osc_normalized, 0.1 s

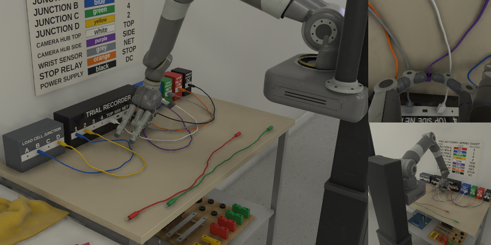R 672 65 18, 18 12 -98, -21 98 8, 9, tips 0 -19 159, 30 125 157, 0 14 161, -30 123 158. Base. Camera -388 1323 761, 52 -76 -40, -82 -58 3

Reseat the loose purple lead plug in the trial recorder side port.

[0.000, 0.000, 0.000, 0.000, 0.000, 0.000, 1.00, 0.000, 0.025, -0.006, 0.000, -0.025, 0.019, 0.000, -0.038, -0.018, 0.000, -0.019, 0.019, 0.000, 0.000, 0.000]
